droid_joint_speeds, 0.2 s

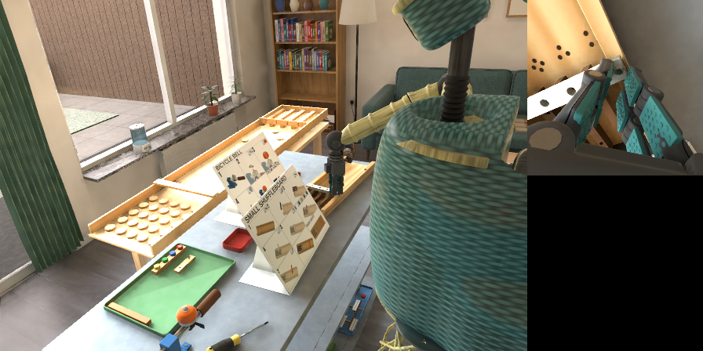R joints 118 81 36 107 86 63 160, 576 -580 64, 0 0 -100, -72 70 1, 17. Torso joints 775. Base. Camera -88 845 928, 53 -72 -44, -82 -56 -8

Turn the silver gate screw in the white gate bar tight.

[0.02, 0.02, -0.02, 0.03, -0.02, 0.01, -0.68, 0.80, 0.000, 0.000, 0.000, 0.00]
